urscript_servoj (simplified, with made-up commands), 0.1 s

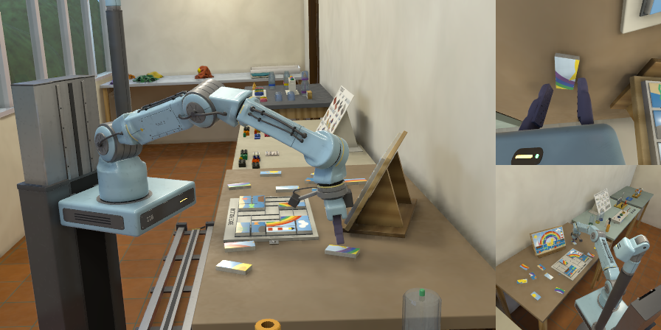R joints 17 66 20 51 -37 69 -43, 767 -108 45, 13 3 -99, -38 92 -2, 41. Torso joints 540. Base. Camera 1148 -1311 532, -44 86 -25, 90 44 -4
servoj([0.3000, 1.1486, 0.3536, 0.8917, -0.6462, 1.1982, -0.7420])
rq_move(110)
set_torso([0.540])
set_base([0.000, 0.000, 0.0000])

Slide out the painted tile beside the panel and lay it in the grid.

servoj([0.2507, 1.1773, 0.2694, 0.8117, -0.6139, 1.2739, -0.4883])
set_base([0.000, 0.000, 0.0002])
